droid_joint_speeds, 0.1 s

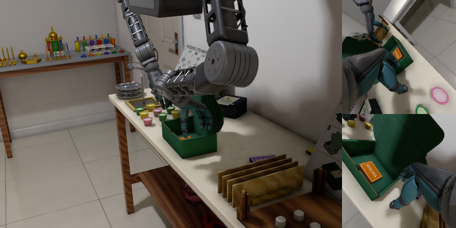R joints -18 45 -87 120 -56 -72 84, 44 -94 912, 4 -8 -100, 95 32 1, 75, tips 15 1 124, 21 92 125, 4 92 125, -13 93 122. L joints 0 78 -94 130 -34 -23 21, 42 216 927, 22 9 -97, 4 99 10, 66, tips 15 -7 125, 21 -87 125, 4 -87 126, -13 -88 122. Torso joints 593. Base. Camera -488 -1181 1427, 35 87 -35, 92 -40 -5

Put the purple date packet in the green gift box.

[0.06, 0.71, -0.04, 0.18, -0.16, 0.54, 0.17, 0.21, 0.000, 0.000, 0.000, 0.000, 0.000, 0.000, 0.000, 0.000, 0.000, 0.000, 0.000, 0.000, 0.00, 0.00, 0.00, 0.00, 0.01, 0.00, 0.00, 0.32, 0.000, 0.000, 0.000, 0.000, 0.000, 0.000, 0.000, 0.000, 0.000, 0.000, 0.000, 0.000, 0.000, 0.000, 0.000, 0.00]
